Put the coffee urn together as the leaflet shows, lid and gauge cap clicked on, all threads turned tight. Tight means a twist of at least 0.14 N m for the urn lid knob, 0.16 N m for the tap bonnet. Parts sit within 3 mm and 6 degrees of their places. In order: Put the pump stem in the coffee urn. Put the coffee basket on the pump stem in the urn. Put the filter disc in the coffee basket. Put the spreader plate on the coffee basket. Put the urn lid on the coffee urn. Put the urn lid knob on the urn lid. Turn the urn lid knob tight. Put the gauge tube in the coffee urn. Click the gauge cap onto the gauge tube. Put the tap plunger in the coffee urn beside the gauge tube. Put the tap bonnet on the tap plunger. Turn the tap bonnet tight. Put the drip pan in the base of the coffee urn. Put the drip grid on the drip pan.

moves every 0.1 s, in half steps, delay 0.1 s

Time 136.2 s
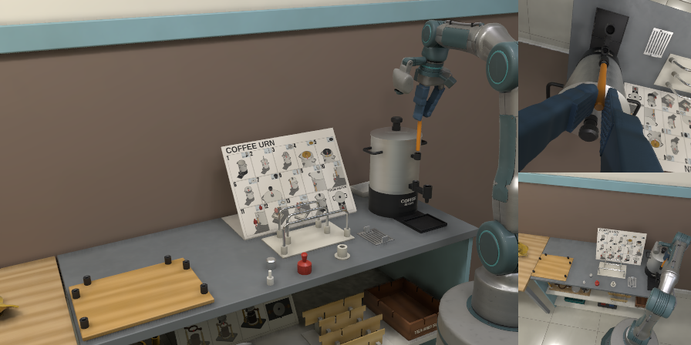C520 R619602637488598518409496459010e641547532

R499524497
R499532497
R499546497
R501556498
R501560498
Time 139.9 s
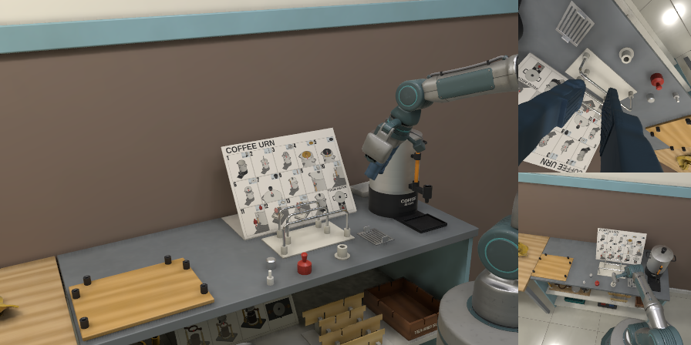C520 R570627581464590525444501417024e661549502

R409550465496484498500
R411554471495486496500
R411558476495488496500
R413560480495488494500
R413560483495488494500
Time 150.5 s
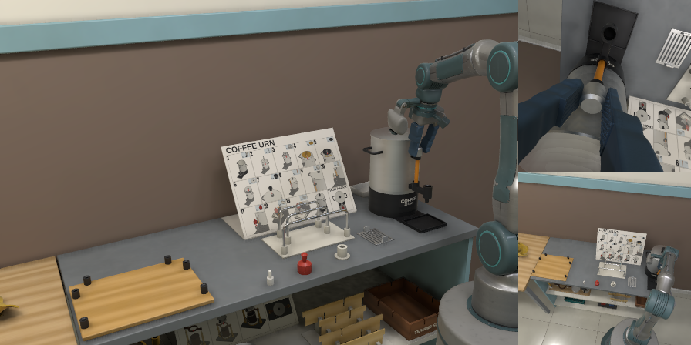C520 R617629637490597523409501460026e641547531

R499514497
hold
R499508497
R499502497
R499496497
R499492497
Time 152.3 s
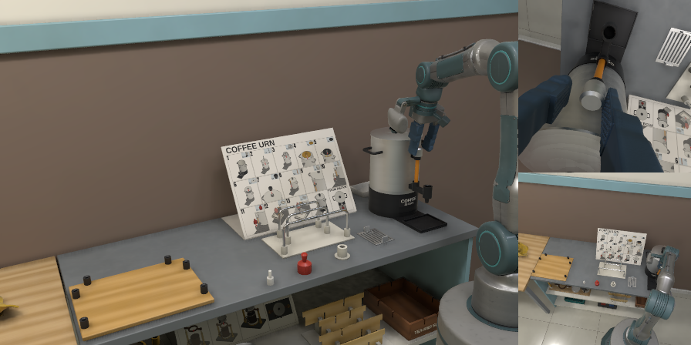C520 R617628637490597523408500460039e641547530

R491458474502496501500
R474462460507494503500
R449478442515488507500
R431492430518484508500
R424496424519484512500
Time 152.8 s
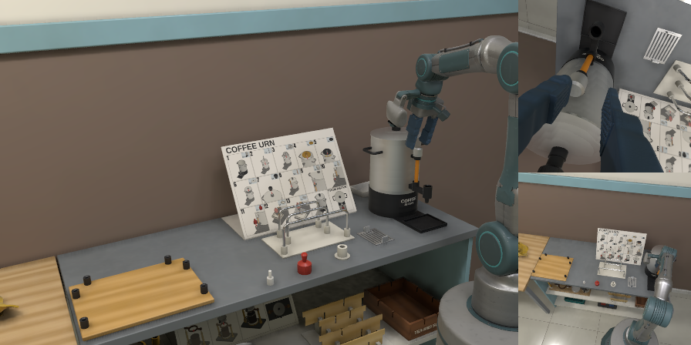C520 R609621626485594530412501453039e644547515

R421496423520482513500
R421496421520482514500
R422496422516482515500
R420496422516482516500
R420496422515482516500
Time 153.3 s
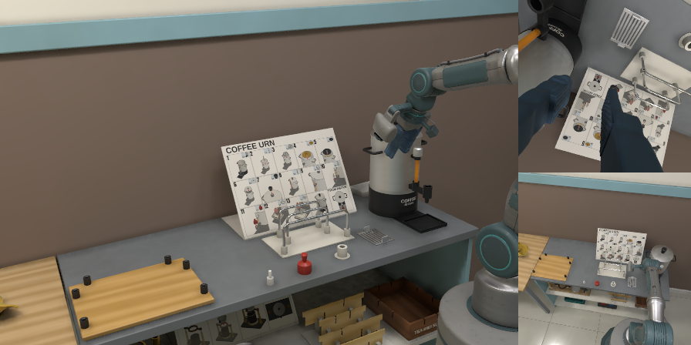C520 R590620608471586542419501442039e654549500

R422496422518480516500
R429496429516482516500
R440496438511486515500
R452496452507488513500
R467496468504490507500
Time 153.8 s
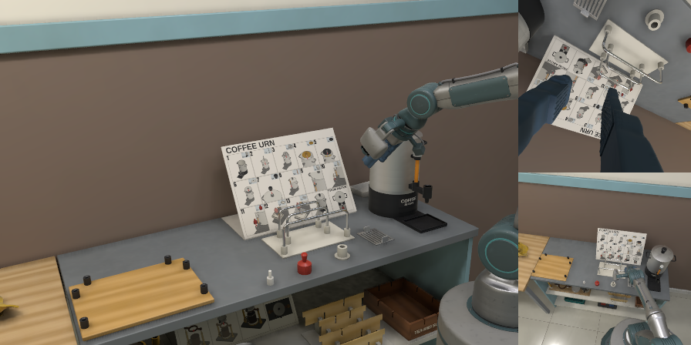C520 R571620589455575548428501431039e668552495

R482498481501494504500
R492500491500498503500
hold
hold
hold
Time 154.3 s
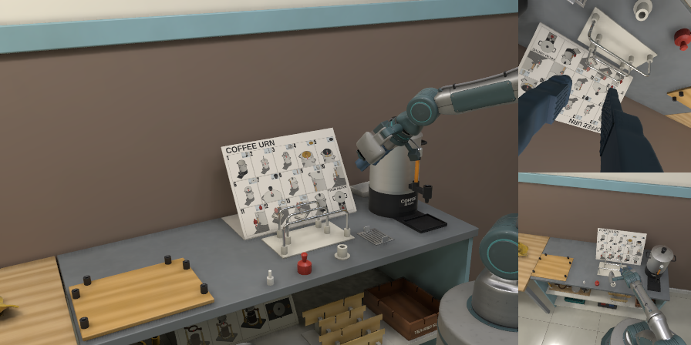C520 R566620584450572548431500428039e671553496

hold
R500498500
R501498501
hold
hold
hold
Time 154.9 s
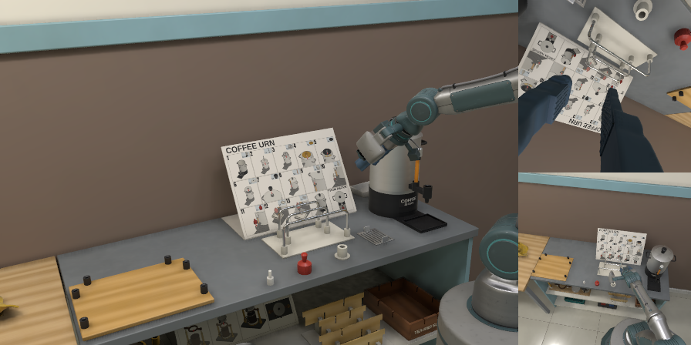C520 R566620585450572548431500427039e671553496

B500497500
B500489500
R503498500 B501477500
B502466500
B502456500
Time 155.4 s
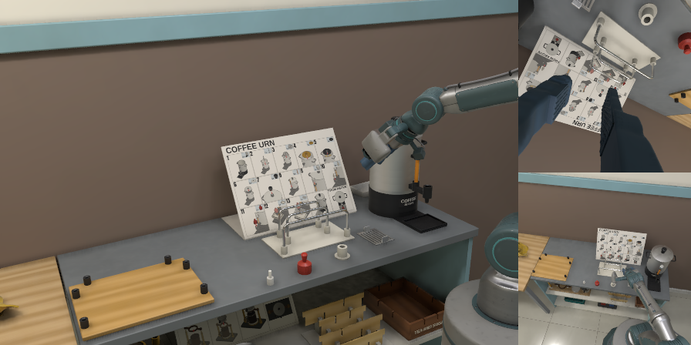C520 R572620587450572548431500428039e675553498

B503447500
B503441501
B503437501
B503434500
B503435500
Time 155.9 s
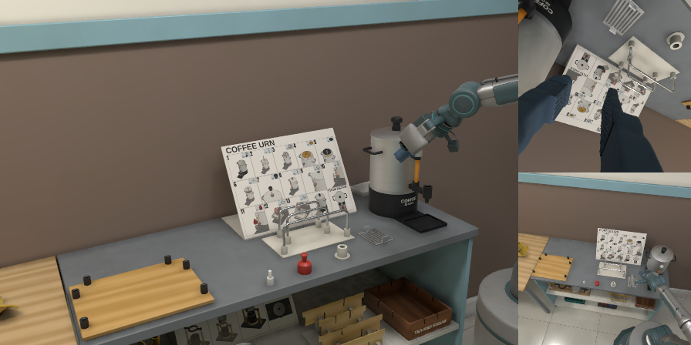C520 R599620601450572548431500427039e701553511

B503438500
B503443500
B503450500
B502459501
B501469501
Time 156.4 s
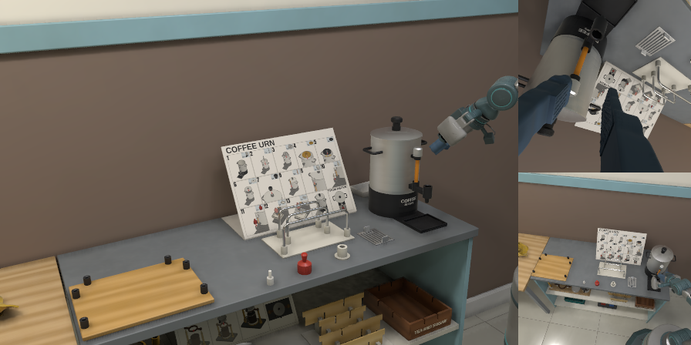C520 R629619616449572548431500427039e734553527

B501481500
hold
hold
hold
hold
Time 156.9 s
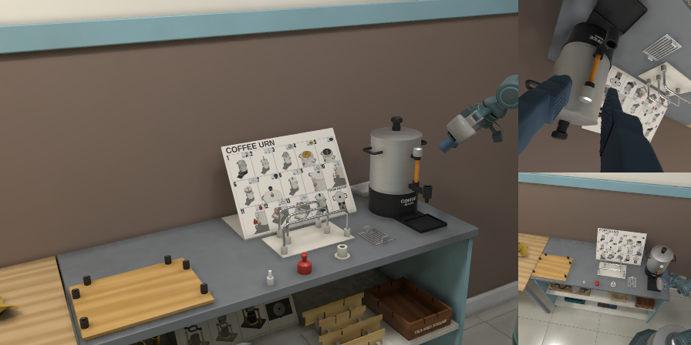C520 R633620618450572548431500427039e738553530

R500498497500500500494
R486502491500496500500
R469508482499492499500
R446514468499488499500
R426518456499484499500
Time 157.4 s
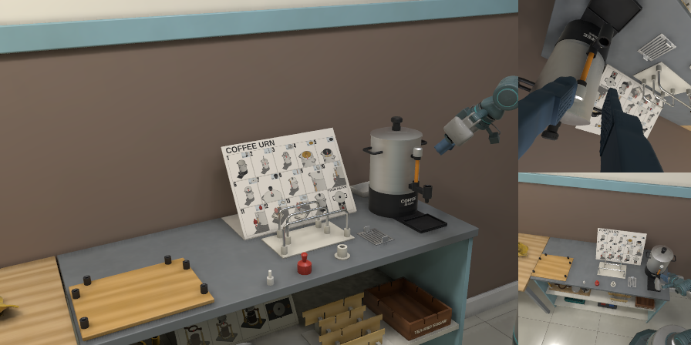C520 R626621614448573545435500424033e736551534

R415522449497480497500
R411526445496478498500
R409526443496478498500
R409524443496478498500
R409524444498478497500
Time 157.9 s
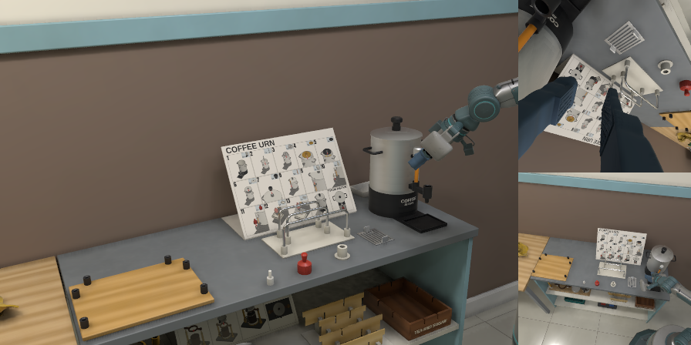C520 R602628600443576533450501413033e722547547

R408526444496478498500
R410526443497480499500
R412526444497480499500
R413528444498480501500
R412530444498482501500
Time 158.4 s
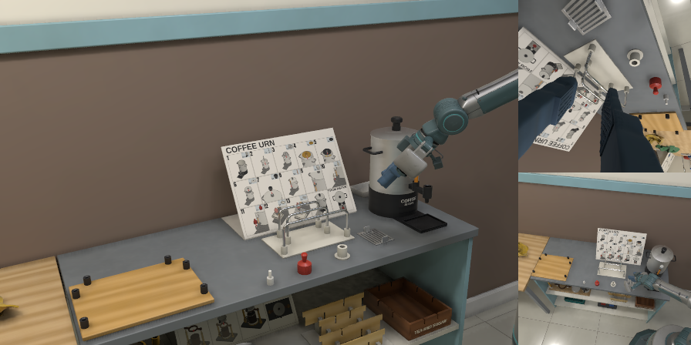C520 R578636586441578521467500406033e701547554

R413530446500484500500
R413530446501484502500
R414532447499484504500
R415534449499486504500
R415536449499488504500
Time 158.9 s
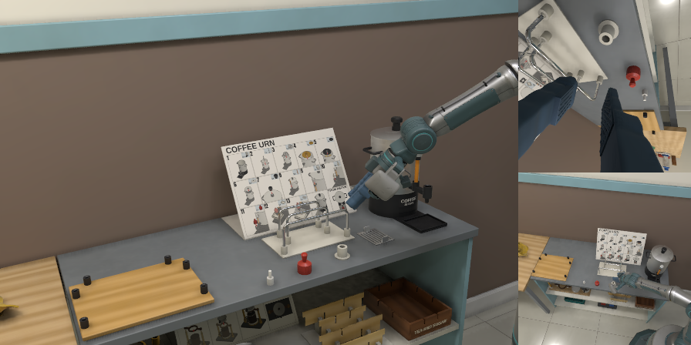C520 R554646572438577513480500402033e678552555

R416536448499490504500
R415536448501490506500
R416538449501490506500
R416538450499490506500
R415536450499490508500
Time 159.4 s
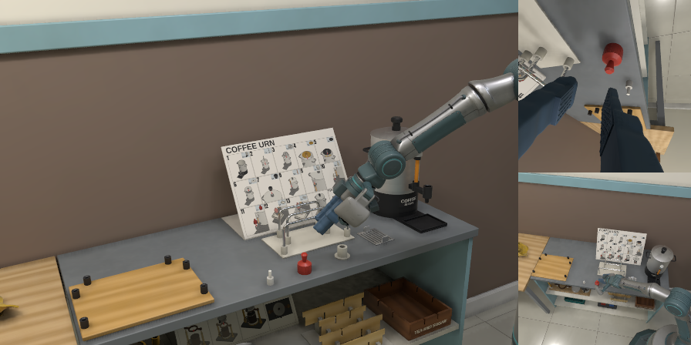C520 R533656559435576508488500401033e660560553

R416536451501490508500
R421536451501490506500
R431530459500490504500
R442524467500492504500
R459516475
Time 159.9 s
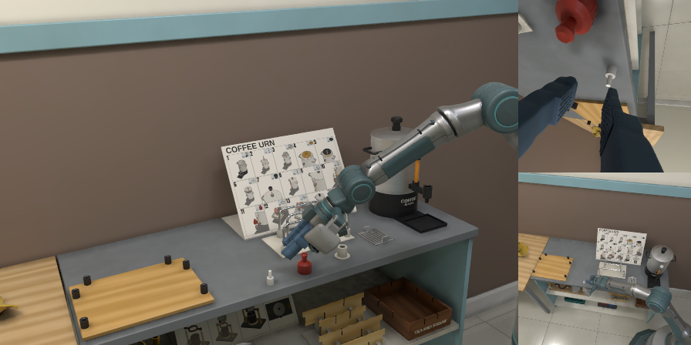C520 R511666547432573503497500400033e641573549

R476508485498498504500
R492500494
hold
R502496500
hold
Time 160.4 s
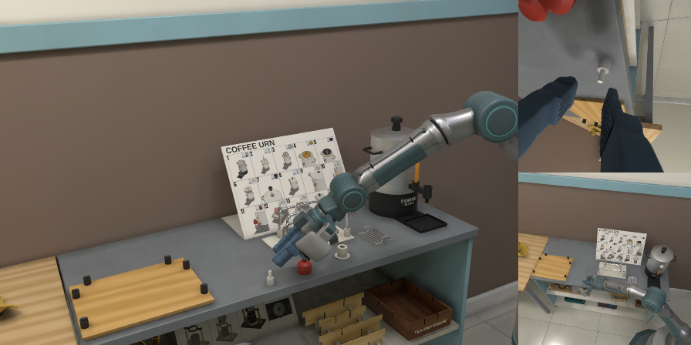C520 R506668544431572501498500400033e636578548

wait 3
R504494500
hold
hold
R502498498
hold
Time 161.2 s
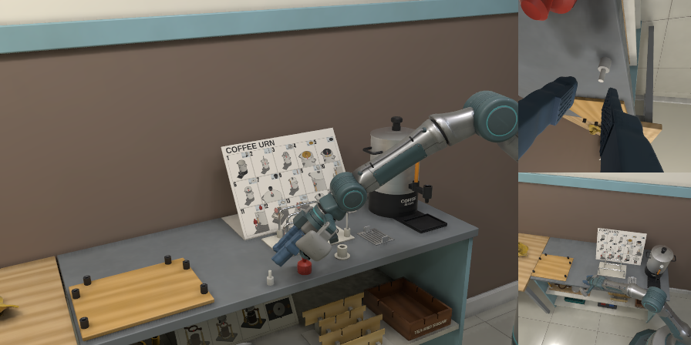C520 R507668544431572501498500400033e636578548

R500500500
R492508500
R484516502
R478524503
R478524502502500502500
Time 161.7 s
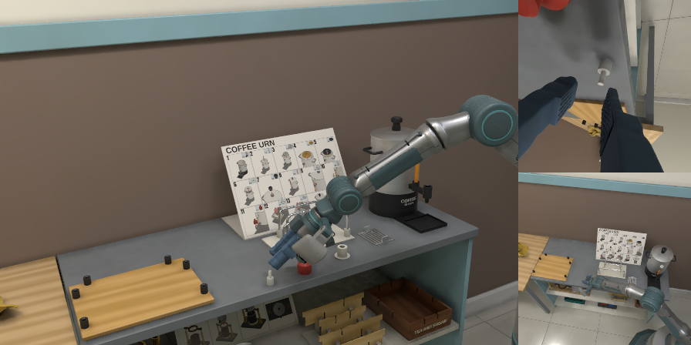C520 R503672545431572501498500400033e633582548

R478524500
R482518498
R486514500
R492506500
hold
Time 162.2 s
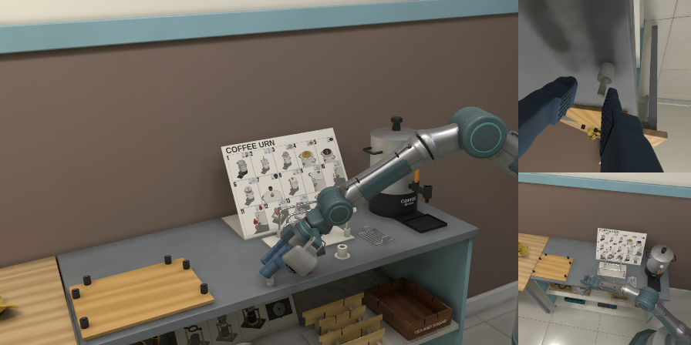C520 R498677545430572502498500400033e629587548

hold
hold
R504496502500500500466
hold
R502496502
hold
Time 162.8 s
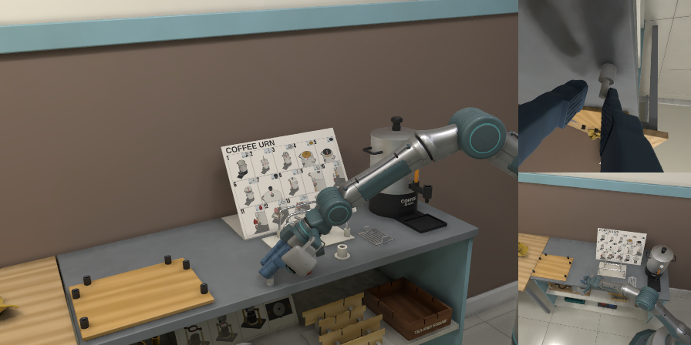C520 R498677545430572502498500400010e628588548

hold
hold
hold
hold
R504480500
R506460502
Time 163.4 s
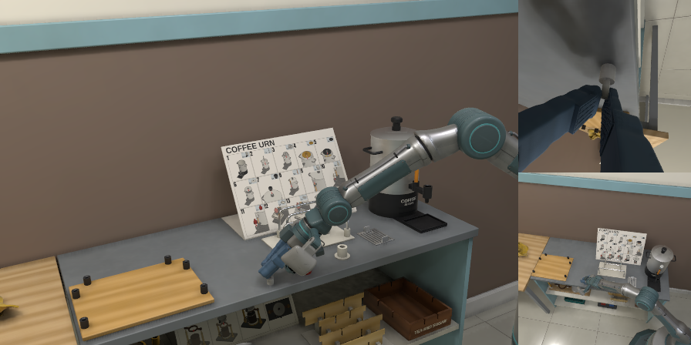C520 R498676545430572502498500400006e629587548

R524442514500502500500
R544436527500506500500
R567438541500510500500
R580448549500512498500
R585452555500512498500
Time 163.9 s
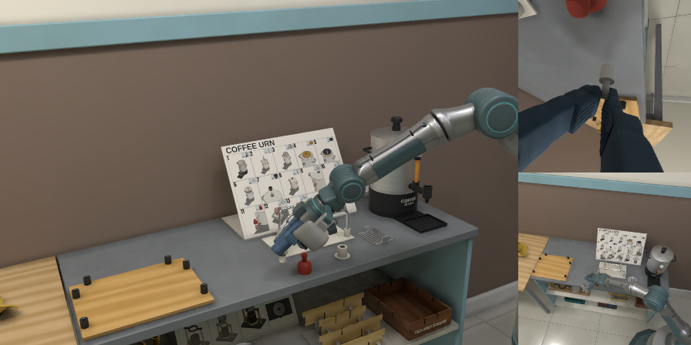C520 R511661554430571506492500400006e642573551

R585452557500512500500
R584452556500514500500
R586452556502514498500
R586452556502514498500
R587454556500514498500
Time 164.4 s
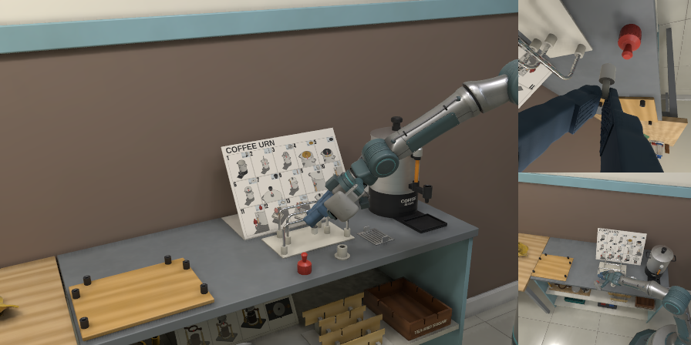C520 R531650568431571513482500402006e658561554

R587456556500514498500
R589460558500516500500
R589464558500516500500
R590466559500518500500
R591472561499520498500
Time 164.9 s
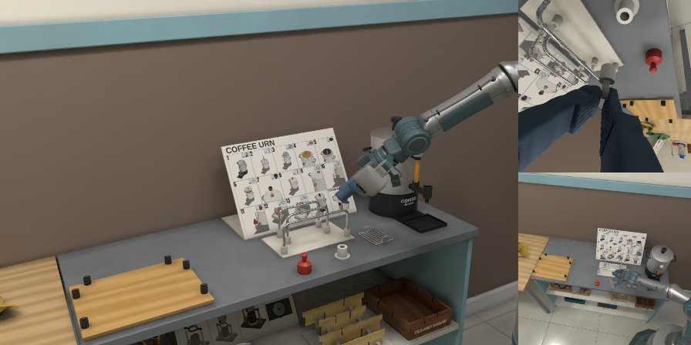C520 R554640583433571521469499405006e679551556

R592476560499520498500
R594480561499520498500
R594484563500522500500
R595490562498524501500
R596492563498524501500
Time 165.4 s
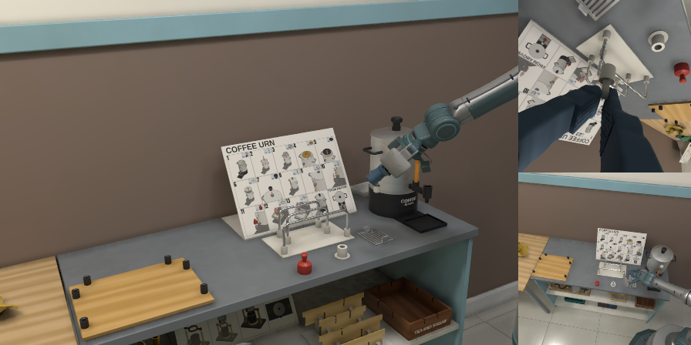C520 R579635600438571533452498412006e699547555

R595494563498524501500
R595496564500524500500
R596498563499526498500
R596498563497526500500
R595496562499524501500
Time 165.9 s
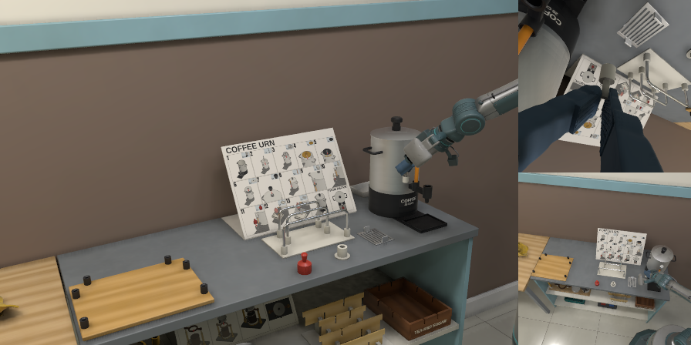C520 R607635618446571544432495427006e716547548

R588498558500522500500
R571508547500518500500
R550520534500514500500
R527524518
R511522505501504498500
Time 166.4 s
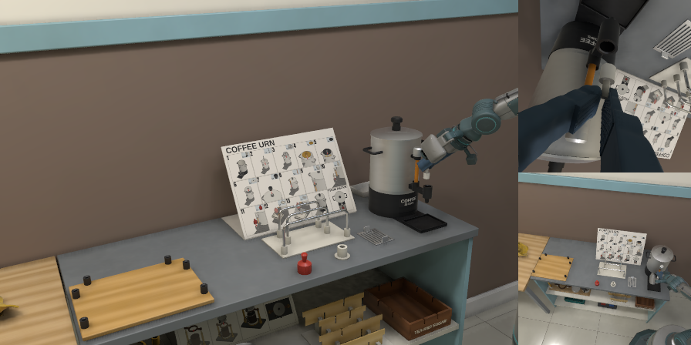C520 R622639629452571551423493436006e719547545

R503512500
hold
hold
R501498498
R501500498
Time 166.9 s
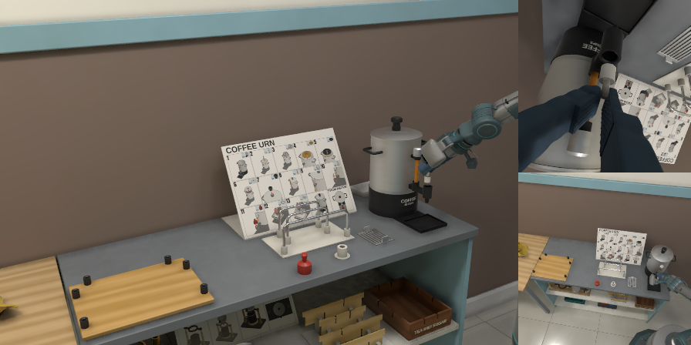C520 R623641629453571552422494437006e718547545

R504506498497500500500
R505512496
R505514496
R504514498
R503518500498500499500
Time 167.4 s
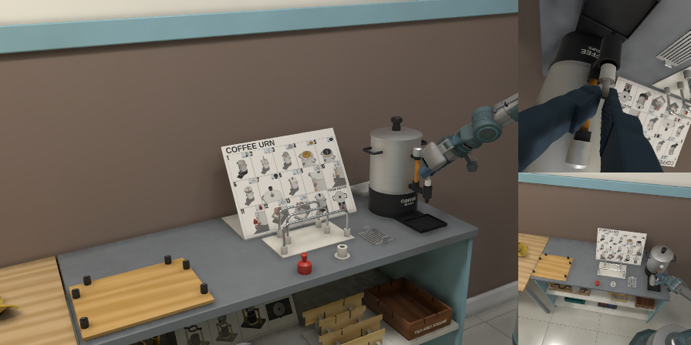C520 R623644629453572551423493437006e717547546

R501520498
R501518498500500500500
R502514497
R501508498
hold
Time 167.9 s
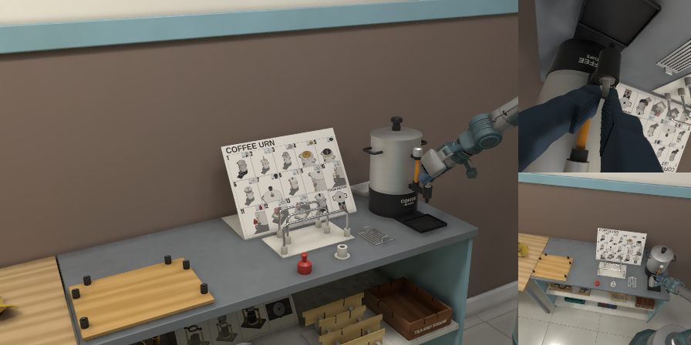C520 R623649629453572550423493437006e714547549

R501498498
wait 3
R501498498
R501500498
hold
hold
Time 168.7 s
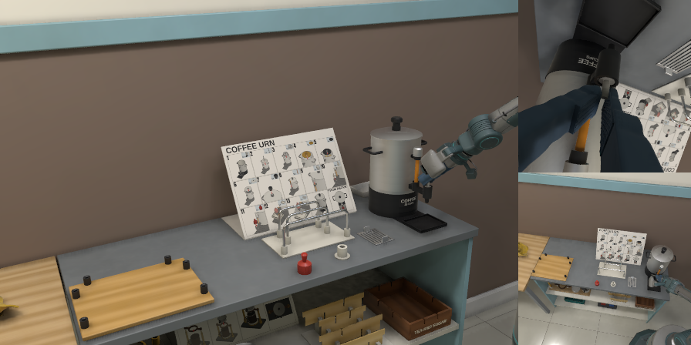C520 R623649629453572550423493437006e714547549

hold
R501498498500500500516
hold
hold
hold
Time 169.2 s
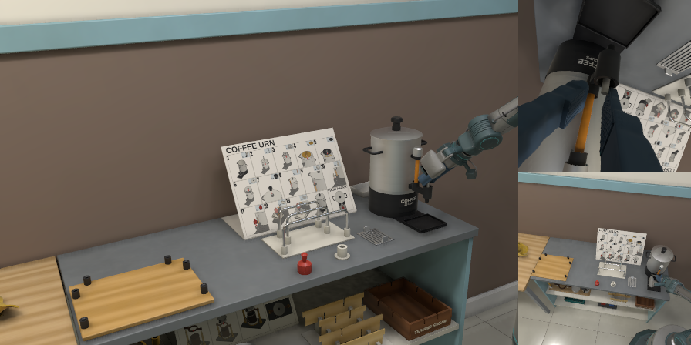C520 R623649629453572550422493437022e714547549

R503490495
R508480486
R510472475500498500500
R507468466498496499500
R486476458498490496500
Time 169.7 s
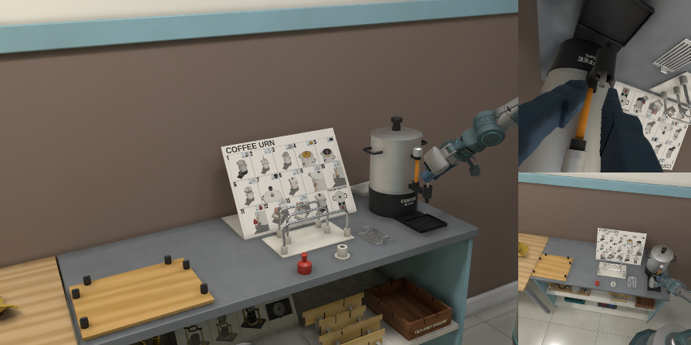C520 R625644624452573549423493436022e720547544

R454488451496482492500
R428498446496476489500
R416502441495472488500
R414506437494472486500
R415510437493472487500
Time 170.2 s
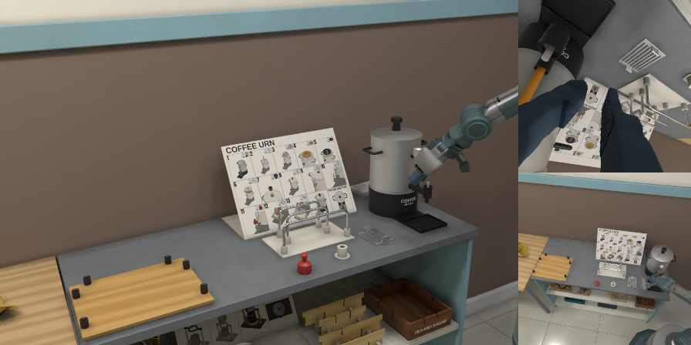C520 R607643610451579537438498422022e713546550

R414514439494474489500
R415516438495476489500
R416520438495476489500
R418522440495478491500
R419524441495480491500
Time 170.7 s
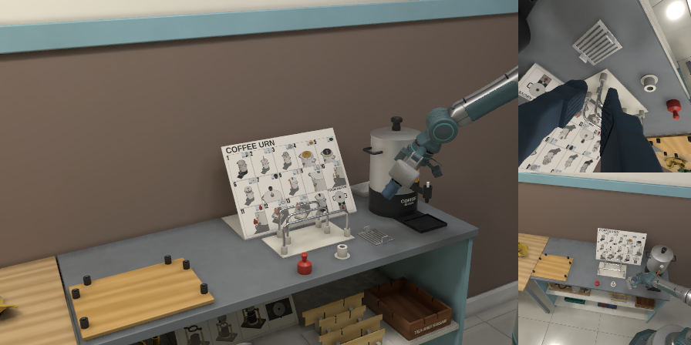C520 R586648595454586524455500411022e698547556

R418526442495480489500
R420528441495480489500
R421528441494480491500
R421526443495482491500
R419526444497482490500
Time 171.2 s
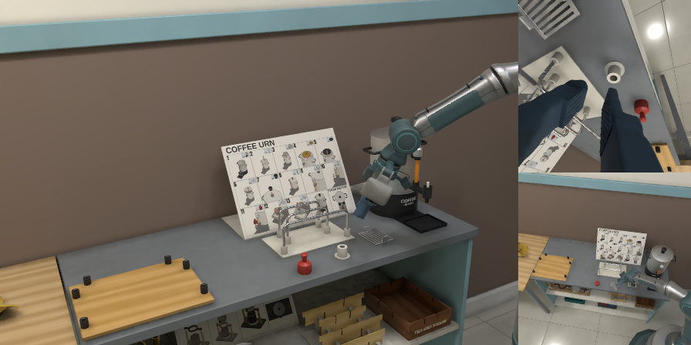C520 R563655579460591512471500404022e675553558

R420528444497482490500
R422528443496482491500
R423526445498482490500
R426526446498482490500
R433524451499484492500
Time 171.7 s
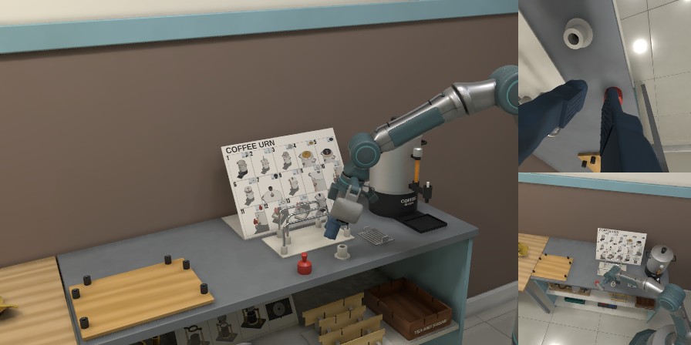C520 R541663564469595504488501401022e652565556

R443518458499486494500
R458512469498490496500
R473508479498492498500
R486502489
R496498494
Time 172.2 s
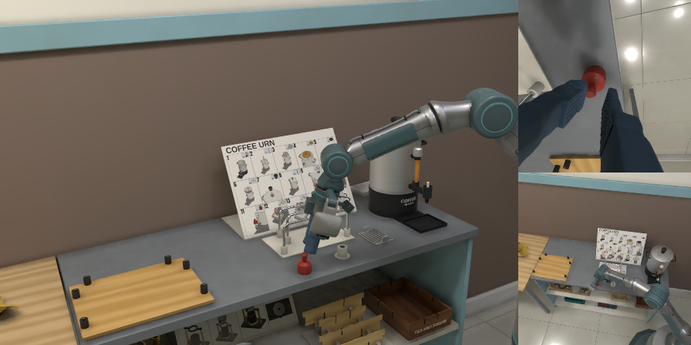C520 R529668556474597500498500400022e637577554

R502498498500500500500
hold
hold
R502496500500500500534
hold
hold
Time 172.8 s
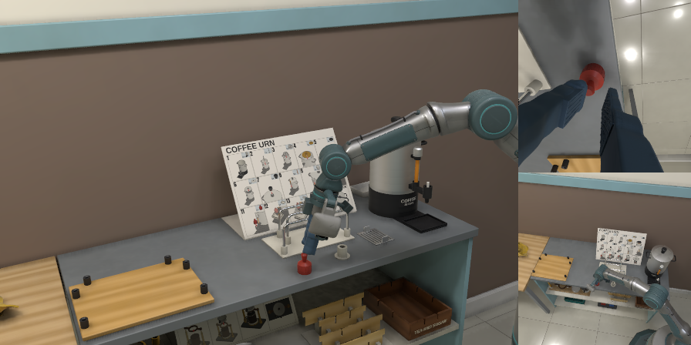C520 R528668555474597500499500400038e636578553

hold
hold
hold
R502502498
R498514498
R494530500
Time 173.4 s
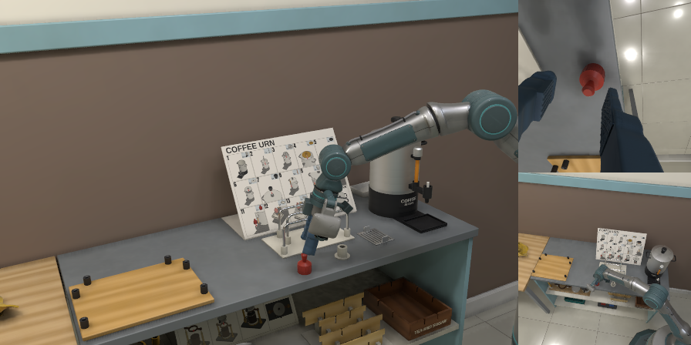C520 R528670555474597500499500400056e635579553

R490540500
R488544500
R490540500
R494532500
R496520498
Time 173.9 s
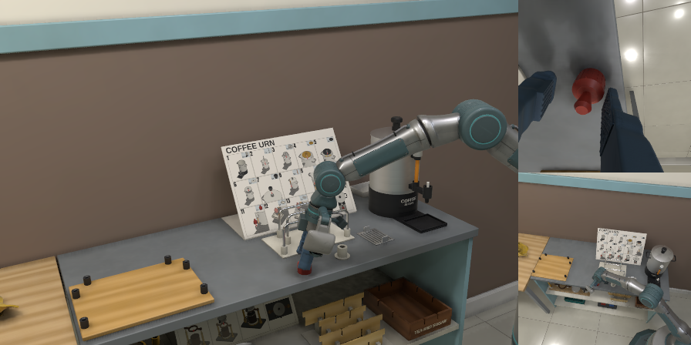C520 R525681556474597500498500400056e630585554

R500512498
hold
R502498500
hold
hold
R502496502500500500460
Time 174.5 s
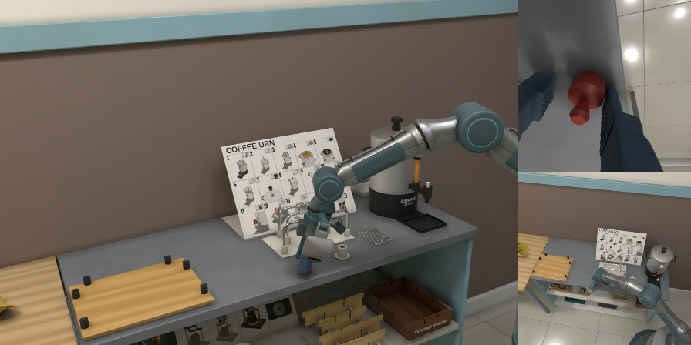C520 R524683556474597500498500400056e630586554

R502496504500500500460
R502496502500500502460
R502496500500500502460
R504496498500500500490
R502496500500500500490
R502498500500500500490
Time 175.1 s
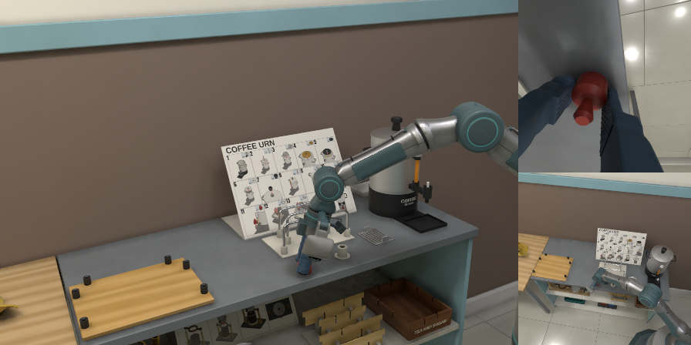C520 R524683556474597500498500400036e630586554

hold
hold
R502496498
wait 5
R504496500
hold
hold
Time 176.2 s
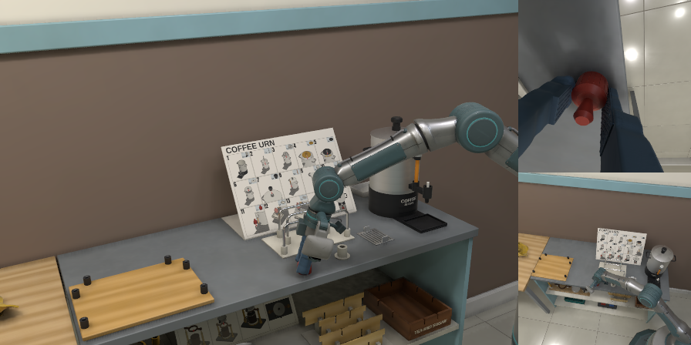C520 R524683556474597500499500400036e630586554

hold
R502480498
R506460500
R526444508
R548442517
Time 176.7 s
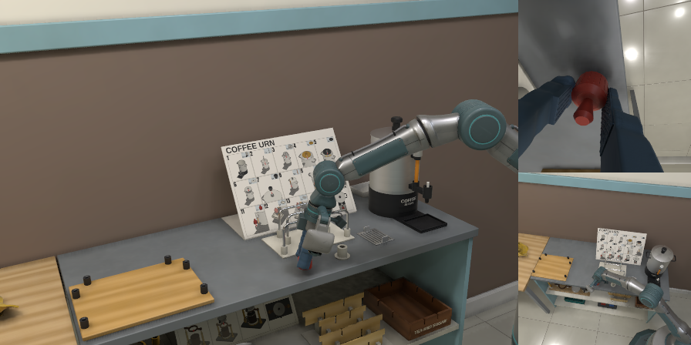C520 R525678556474597500499500400036e631584554

R572446527500498500500
R589456532502496498500
R596462535502496498500
R596462536500496498500
R598462537
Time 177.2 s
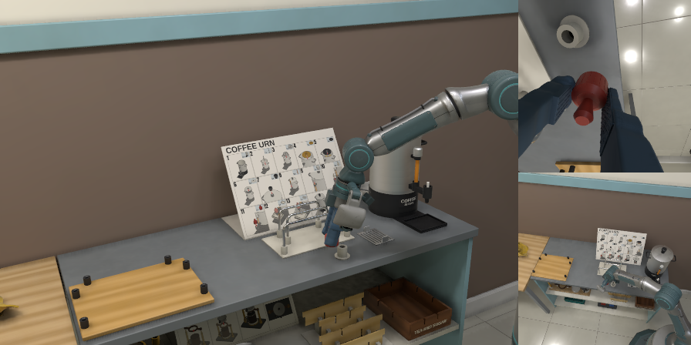C520 R546666564473596500501500400036e648568557

R598462537500498498500
R595464541
R593464546
R591464548
R591466552500502498500
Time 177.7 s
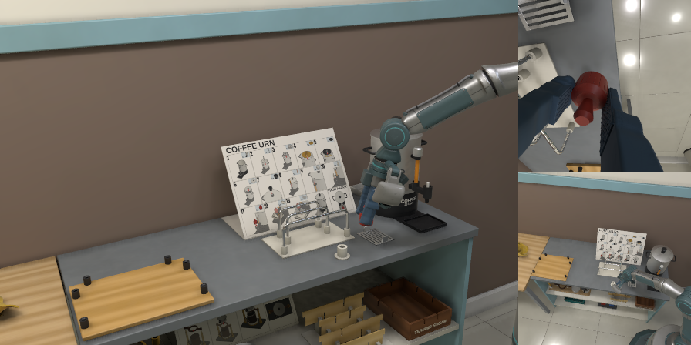C520 R574656577473596499502500400036e675553559

R589466556500506498500
R585466559500506498500
R584468562502508498500
R582470565502510498500
R580470570500510498500
